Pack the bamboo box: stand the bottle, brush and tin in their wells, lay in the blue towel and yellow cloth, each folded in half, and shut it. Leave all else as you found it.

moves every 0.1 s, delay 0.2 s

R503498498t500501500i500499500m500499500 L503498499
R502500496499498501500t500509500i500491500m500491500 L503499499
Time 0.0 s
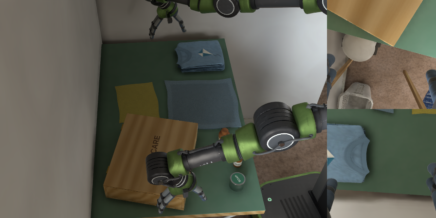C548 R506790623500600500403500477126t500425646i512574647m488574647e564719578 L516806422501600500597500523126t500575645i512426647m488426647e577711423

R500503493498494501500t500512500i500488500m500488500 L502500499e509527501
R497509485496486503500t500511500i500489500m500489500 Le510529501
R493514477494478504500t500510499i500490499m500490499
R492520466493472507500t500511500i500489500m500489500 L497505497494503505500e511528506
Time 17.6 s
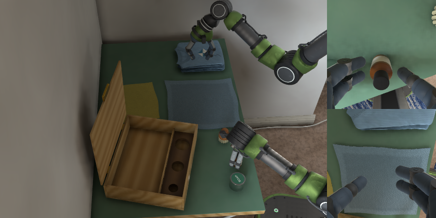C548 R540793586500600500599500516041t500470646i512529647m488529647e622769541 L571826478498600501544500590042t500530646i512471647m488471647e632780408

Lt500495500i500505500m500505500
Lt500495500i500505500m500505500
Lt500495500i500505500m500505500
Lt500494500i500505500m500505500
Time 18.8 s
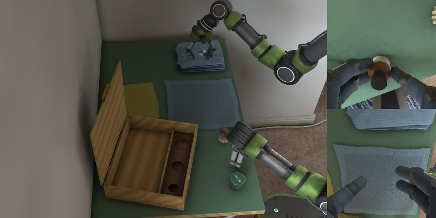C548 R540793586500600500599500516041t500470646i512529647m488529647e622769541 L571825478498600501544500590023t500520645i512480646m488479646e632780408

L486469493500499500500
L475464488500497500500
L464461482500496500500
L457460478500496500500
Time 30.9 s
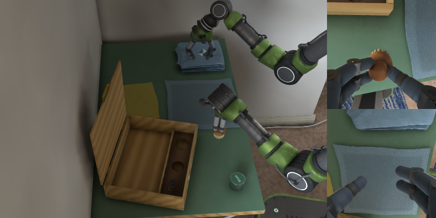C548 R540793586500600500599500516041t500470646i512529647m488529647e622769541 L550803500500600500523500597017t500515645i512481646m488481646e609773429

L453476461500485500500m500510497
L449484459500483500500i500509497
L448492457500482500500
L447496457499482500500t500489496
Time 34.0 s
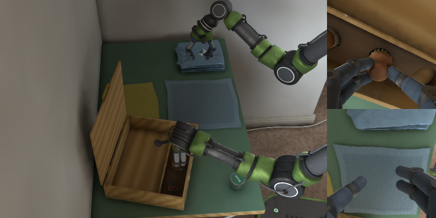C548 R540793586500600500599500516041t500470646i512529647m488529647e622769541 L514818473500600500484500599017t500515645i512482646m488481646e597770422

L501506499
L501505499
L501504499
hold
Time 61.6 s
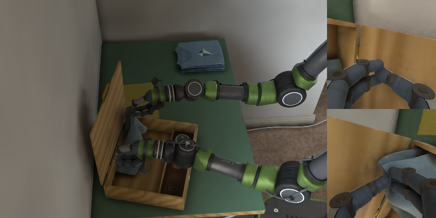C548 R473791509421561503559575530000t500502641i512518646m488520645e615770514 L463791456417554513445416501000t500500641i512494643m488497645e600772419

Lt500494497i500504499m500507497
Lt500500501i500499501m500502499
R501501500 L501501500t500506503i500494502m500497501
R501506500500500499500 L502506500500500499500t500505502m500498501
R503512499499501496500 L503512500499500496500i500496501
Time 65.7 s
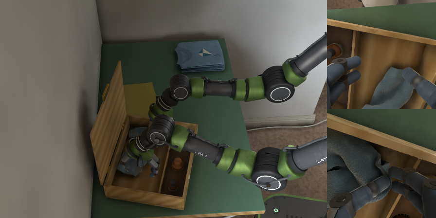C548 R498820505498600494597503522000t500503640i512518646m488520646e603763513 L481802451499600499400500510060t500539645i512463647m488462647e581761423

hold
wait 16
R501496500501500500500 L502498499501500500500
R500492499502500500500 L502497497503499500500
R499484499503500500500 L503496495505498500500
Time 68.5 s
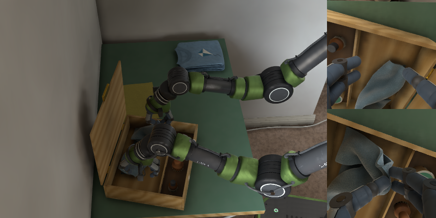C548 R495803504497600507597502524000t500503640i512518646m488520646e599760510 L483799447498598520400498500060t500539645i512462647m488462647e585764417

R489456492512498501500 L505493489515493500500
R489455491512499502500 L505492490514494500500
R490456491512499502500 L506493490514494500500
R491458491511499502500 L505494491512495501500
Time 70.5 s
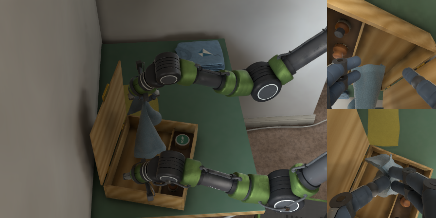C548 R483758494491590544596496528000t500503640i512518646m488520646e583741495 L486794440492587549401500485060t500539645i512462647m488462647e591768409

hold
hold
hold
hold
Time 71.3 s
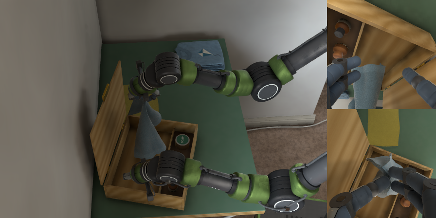C548 R483758494491590544596496528000t500503640i512518646m488520646e583741495 L486794440492587549401500485060t500539645i512462647m488462647e591768409

hold
hold
hold
hold
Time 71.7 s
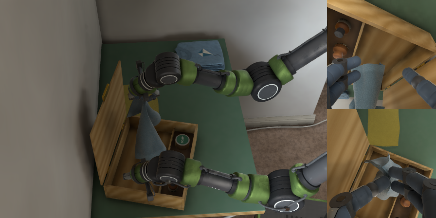C548 R483758494491590544596496528000t500503640i512518646m488520646e583741495 L486794440492587549401500485060t500539645i512462647m488462647e591768409

hold
hold
hold
hold
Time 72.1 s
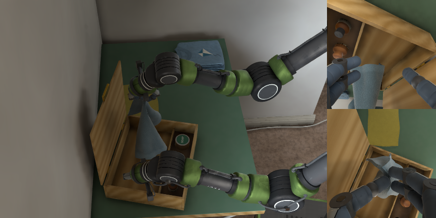C548 R483758494491590544596497528000t500503640i512518646m488520646e583741495 L486794440492587549401500485060t500539645i512462647m488462647e591768409

hold
hold
hold
hold
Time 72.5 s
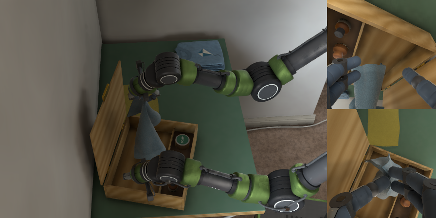C548 R483758494491590544596497528000t500503640i512518646m488520646e583741495 L486794440492587549401500485060t500539645i512462647m488462647e591768409

hold
hold
hold
hold
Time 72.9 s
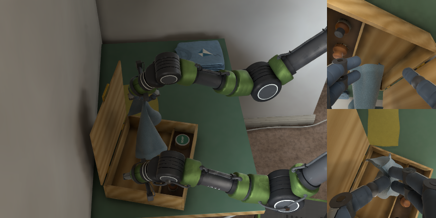C548 R483758494491590544596497528000t500503640i512518646m488520646e583741495 L486794440492587549401500485060t500539645i512462647m488462647e591768409

hold
hold
L504500503502498501500t500506501i500493500m500493500
L508501506503496502500t500515501i500485500m500485500
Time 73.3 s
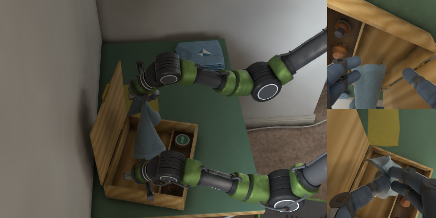C548 R483758494491590544596497528000t500503640i512518646m488520646e583741495 L486794440492587549401500485060t500539645i512462647m488462647e591768409

L514503513506491503500t500522500i500477500m500478500
L520505519508487504500t500522500i500476500m500478500
L525507525511483505500t500516499m500484499
L529508528513481506500i500492499
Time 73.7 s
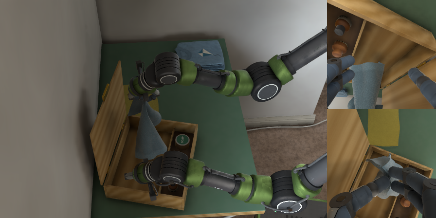C548 R483758494491590544596496528000t500503640i512518646m488520646e583741495 L489795444486584553403498476101t500560646i512441647m488442648e597771410

L528509531514480506500
L525510532513480506500
L520512534513481506500
L516513534512482506500
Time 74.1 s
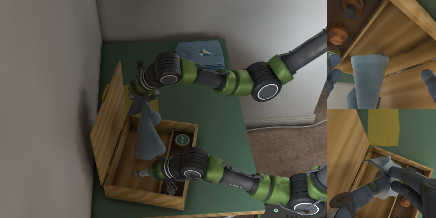C548 R484758494491590544596496528000t500503640i512518646m488520646e583741495 L496798452470575559410497457117t500568645i512433647m488434647e613777411

L512513532511485505500
L509512528509487504500
L506509522507490503500
L504506515505493502500
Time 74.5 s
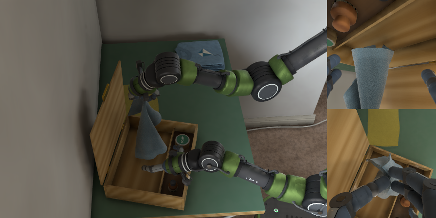C548 R484758494491590544596497528000t500503640i512518646m488520646e583741495 L501802464452564560421499439118t500568645i512433647m488433647e622779411

L502503509503496502500
L502501504
hold
hold
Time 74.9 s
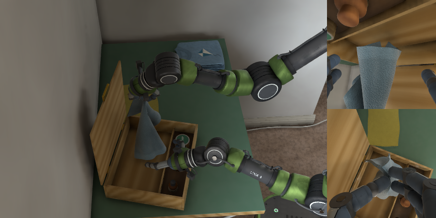C548 R483758494491590544596497528000t500503640i512518646m488520646e583741495 L501804468447560560425500434118t500568645i512433647m488433647e623779411

hold
hold
hold
hold
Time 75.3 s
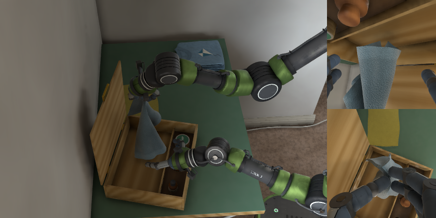C548 R484758494491590544596497528000t500503640i512518646m488520646e583741495 L501804468447560560425500433118t500568645i512433647m488433647e623779411

L499500502500501500500
L497502505500502500500
L493505509500505500500
L491507513501507500500
L489508515501508501500
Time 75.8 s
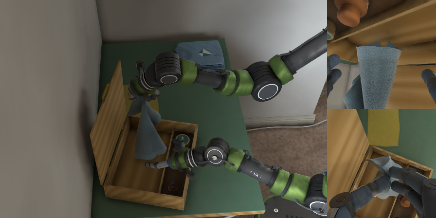C548 R484758494491590544596497528000t500503640i512518646m488520646e583741495 L501805469447560560424500434118t500568645i512433647m488433647e622778412

L489509516501508501500
L489508516501507501500
L490508515500505500500
L491507515
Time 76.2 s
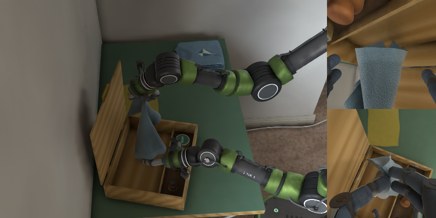C548 R483758494491590544596497528000t500503640i512518646m488520646e583741495 L497808474453559566419500442118t500568645i512433647m488433647e617777414

L492506514
L494504511
L496503508
hold
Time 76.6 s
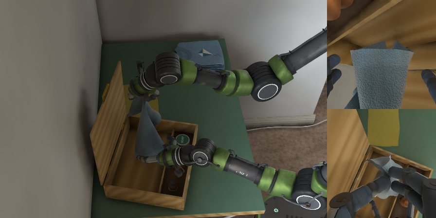C548 R483758494491590544596497528000t500503640i512518646m488520646e583741495 L493811479455559567417500444118t500568645i512433647m488433647e612776416

hold
hold
hold
hold
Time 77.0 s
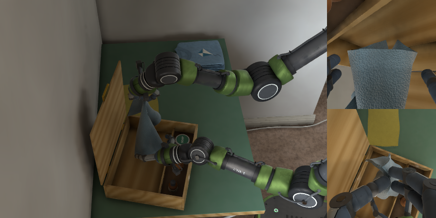C548 R484758494491590544596497528000t500503640i512518646m488520646e583741495 L492811480455559567417500444118t500568645i512433647m488433647e611776417

Lt500491500i500509500m500508500
Lt500487500i500512500m500512500
Lt500488500i500512500m500512500
Lt500488500i500512500m500512500
Lt500488500i500512500m500512500
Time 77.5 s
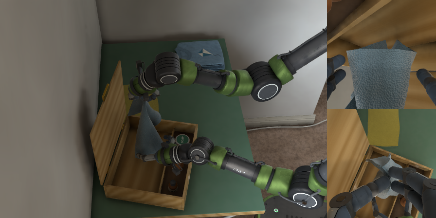C548 R484758494491590544596497528000t500503640i512518646m488520646e583741495 L492811480455559567417500444094t500556645i512445647m488445647e611776417

Lt500488500i500512500m500512500
Lt500488500i500512500m500512500
Lt500488500i500512500m500512500
Lt500488500i500512500m500512500
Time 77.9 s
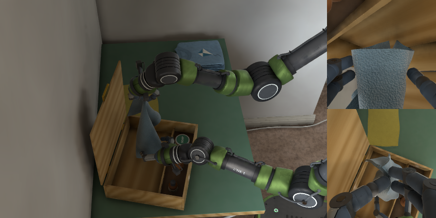C548 R484758494491590544596497528000t500503640i512518646m488520646e583741495 L492811480455559567417500444069t500543645i512457647m488457647e611776417

Lt500488500i500512500m500512500
Lt500489500i500512500m500512500
Lt500491498i500507499m500507499
Lt500482494i500514496m500514496
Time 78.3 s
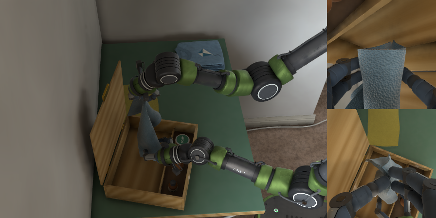C548 R484758494491590544596497528000t500503640i512518646m488520646e583741495 L492811480455559567417500444038t500528646i512473647m488473647e611776417

Lt500477491i500518494m500518494
Lt500484494i500514496m500514496
Lt500495500i500506500m500506500
Lt500502503i500500502m500500502
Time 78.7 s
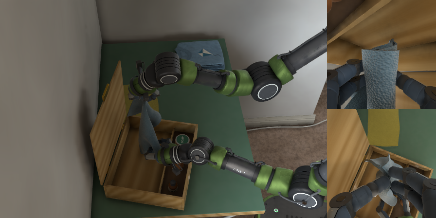C548 R484758494491590544596497528000t500503640i512518646m488520646e583741495 L492811480455559567417500444003t500508639i512488642m488488642e611776417

Lt500504504i500498502m500498502
Lt500504503m500498502
Lt500504503i500498502m500498502
hold
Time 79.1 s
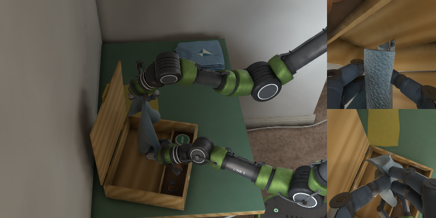C548 R484758494491590544596497528000t500503640i512518646m488520646e583741495 L492811480455559567417500444008t500512643i512486644m488487644e611776417

hold
hold
hold
Lt500501500
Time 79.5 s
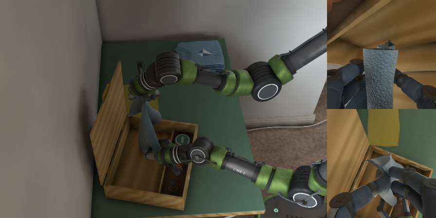C548 R484758494491590544596497528000t500503640i512518646m488520646e583741495 L492811480455559567417500444012t500514644i512485646m488485646e611776417

Lm500499500
hold
hold
hold
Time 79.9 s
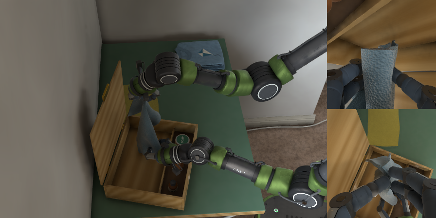C548 R484758494491590544596497528000t500503640i512518646m488520646e583741495 L492811480455559567417500444014t500515644i512485646m488484646e611776417

Lt500501501
hold
Li500499500
hold
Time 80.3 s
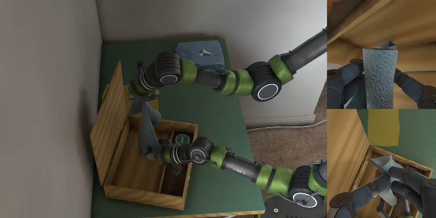C548 R484758494491590544596497528000t500503640i512518646m488520646e583741495 L492811480455559567417500444015t500516645i512485646m488484646e611776417

hold
hold
hold
hold
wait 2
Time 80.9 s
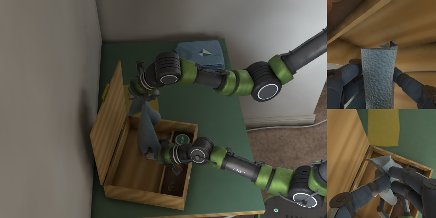C548 R484758494491590544596497528000t500503640i512518646m488520646e583741495 L492811480455559567417500444015t500516645i512484646m488484646e611776417

Lt500495498i500503499m500503499
Lt500488495i500509497m500509497
Lt500481491i500515495m500515495
Lt500482491i500515494m500515494
Lt500485492i500513495m500512495
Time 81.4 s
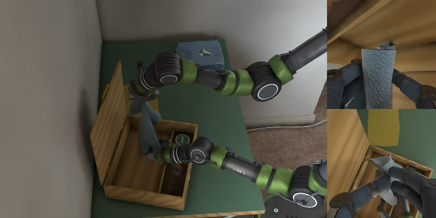C548 R484758494491590544596497528000t500503640i512518646m488520646e583741495 L492811480455559567417500444001t500508642i512489644m488490644e611776417

R502499501499500501500 L500499498499501501500i500513495m500512495
R502500501498500502500 L499498495497501501500
R502501502497499503500 L497496490495502502500
R502502503496499504500 L496494486492502503500
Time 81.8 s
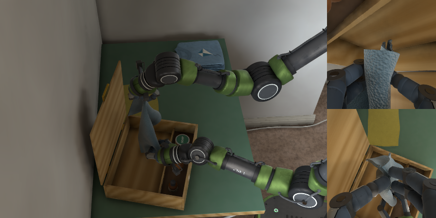C548 R484758494490590542596498528000t500503640i512518646m488520646e583742495 L492811479455560566417498445000t500507642i512491644m488491644e611776417

R503503504495498505500 L494492482489503504500
R503504504494498507500 L492490478486504505500
R504506506493498508500 L491488475484505506500
R504508507492498509500 L489486473481506507500t500485493
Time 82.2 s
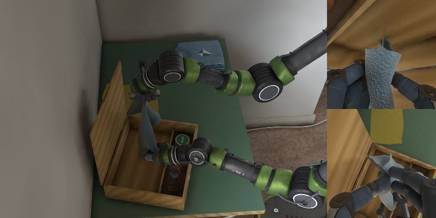C548 R484759495483591537595506530000t500503640i512518646m488520646e586746497 L490809473455566560415488449000t500507642i512491644m488491644e611776416

R504509509491497510500 L488484473479506508500
R504511509490497511500 L488481474478507508500
R505513511489497512500 L487478475477507509500i500513494m500512495
R505515512488498512500 L487476477476507509500
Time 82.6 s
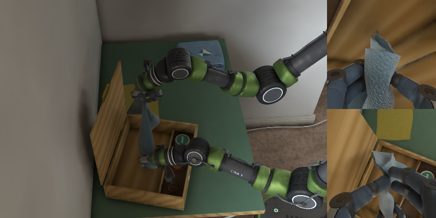C548 R484763498472592526593520531000t500503640i512518646m488520646e592753502 L486804464453575547413470461000t500507642i512491645m488492644e609775416

R505516512488498513500 L486473481475507509500
R505516513488498513500 L487471484474507509500t500485492
R505517513487498513500 L487469488474508509500
R505517514488498513500 L488469492475508509500
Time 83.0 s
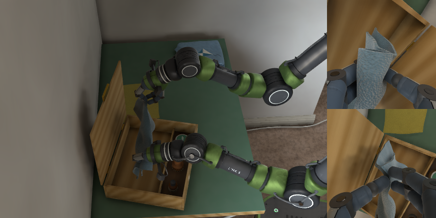C548 R485768502458590513588537529000t500502640i512518646m488520646e601761508 L481795457448581528414452480000t500507642i512491645m488492644e606774416

R505516513489498512500 L490470496477507509500
R505514511491498510500 L492475499481506507500
R504510508493499507500 L495480500486504506500
R503506505495499505500 L497487500490503504500
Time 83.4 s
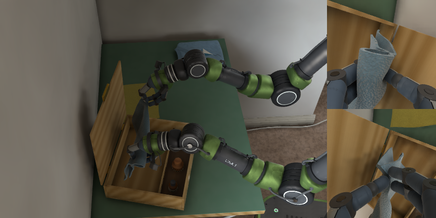C548 R486774505447584500582552526000t500502640i512518646m488520645e610768512 L477786455443581512418442500000t500507642i512491645m488492644e602773418

hold
hold
L501499500500500500500
hold
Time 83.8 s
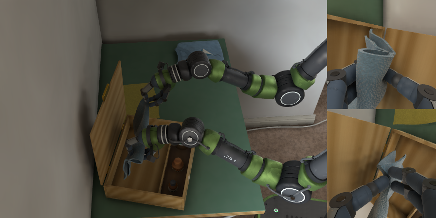C548 R487775506444583497580555525000t500502641i512518646m488520645e613769513 L476784455441580507420440506000t500507642i512491645m488492644e601772419

hold
hold
hold
hold
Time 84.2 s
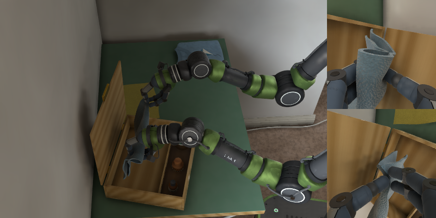C548 R487775506444583497580555525000t500502641i512518646m488520645e613769513 L476784455441580508420440505000t500507642i512491645m488492644e601772419

hold
hold
hold
hold
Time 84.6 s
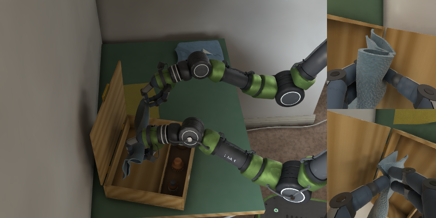C548 R487775506444583497580555525000t500502641i512518646m488520645e613769513 L476784455441580508420441505000t500507642i512491645m488492644e601772419

hold
hold
hold
hold
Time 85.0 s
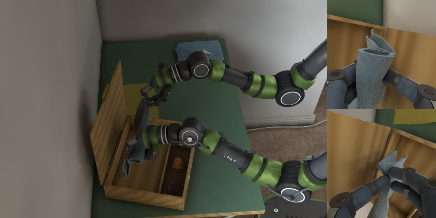C548 R487775506444583497580555525000t500502641i512518646m488520645e613769513 L476784455441580508420441505000t500507642i512491645m488492644e601772419

hold
R499503501 L499504501
R497508502 L497511502500501499500
R493516505 L493521504501502498500
R489522506 L490528506502502498500
R486527507 L488534507502502498500
R485528507 L486535507501501498500
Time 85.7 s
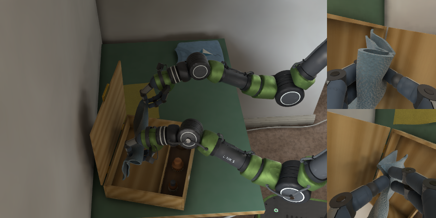C548 R484779507444583497580555525000t500502641i512518646m488520645e612769514 L474790456442581509419442506000t500507642i512491645m488492644e600772419

R484527507 L484533506500501498500
R483526507 L482530506500501497500
R481526506 L482529505500501497500
R481525505 L481528505500500497500
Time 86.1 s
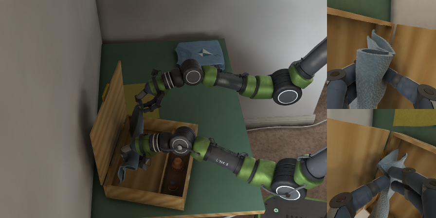C548 R479789510444583497580555525000t500502641i512518646m488520645e609767515 L469801458445583511417444507000t500507642i512491645m488492644e595769421

R485524504500500499500 L485526504
R493523502500500496500 L490522503
R504521500500501492500 L499516501
R513519498499501489500 L507511499500500501500
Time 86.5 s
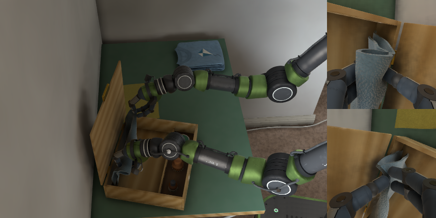C548 R473798511445584497581553525000t500502640i512518646m488520645e605764515 L463811460447584510416446507000t500507642i512491645m488492644e589765423

R520517496499501487500 L513507497
R522517495499500486500 L516507496500500502500
R523517495499500485500 L516507496500500502500
R523518495499500485500 L516506497500500503500
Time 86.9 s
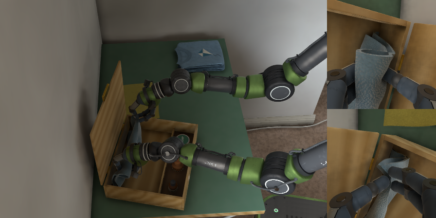C548 R477804511455589497587544524000t500502640i512518646m488520645e604764515 L465814459447584510416446507000t500507642i512491645m488492644e591767422

R523518495498501485500 L516507497
R523518495498501485500 L516506497501500502500
R523517495498500485500 L516507497501500502500
R523517495499500485500t500512493 L515506497501500503500
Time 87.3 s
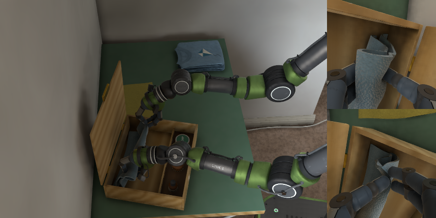C548 R486811509473596496594527522000t500503640i512518646m488520645e604764515 L471817458444582511418444506000t500507642i512491645m488492644e597770421

R523518495499500485500 L515507497
R522517495499500485500 L515506497500500502500
R519514496499500488500 L513505497500500502500
R515510497499500491500 L510503498
